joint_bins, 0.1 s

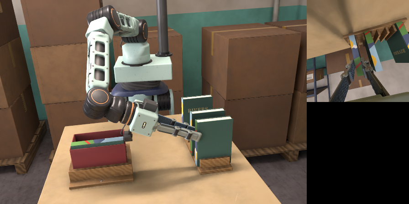R joints 15 71 18 56 47 78 56, 650 179 124, -10 90 -42, -99 -11 0, 21. Torso joints 438. Base. Camera 1363 82 516, -93 -1 -38, 1 100 -6

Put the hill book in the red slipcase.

128 123 127 130 127 128 130 0 128 128 128 128
